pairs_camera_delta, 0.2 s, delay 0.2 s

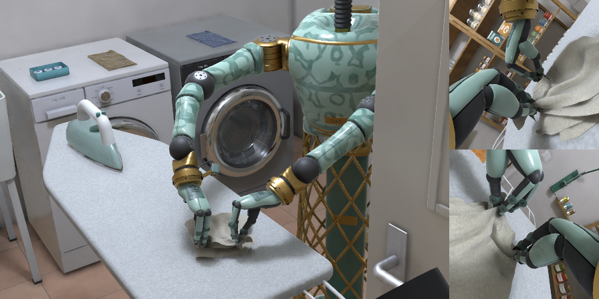R -51 188 1324, -1 98 20, 33 19 -93, 0, tips 12 35 104, 19 44 106, 4 34 103. L 24 180 1316, -35 93 11, 84 26 48, 0, tips 12 -30 106, 18 -39 104, 3 -39 106. Camera 1642, -6 -90 -42

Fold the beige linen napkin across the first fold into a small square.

R: position x=-1 y=+11 z=+4 rotation rx=+0.2 ry=+0.5 rz=+0.1 thumb thumb_x=+5 thumb_y=+30 thumb_z=-17 index index_x=-4 index_y=-26 index_z=-14 middle middle_x=+1 middle_y=-6 middle_z=-4 | L: position x=+4 y=+13 z=+4 rotation rx=-0.8 ry=+0.0 rz=-0.3 thumb thumb_x=+5 thumb_y=-37 thumb_z=-19 index index_x=-4 index_y=+21 index_z=-13 middle middle_x=+1 middle_y=+12 middle_z=-7
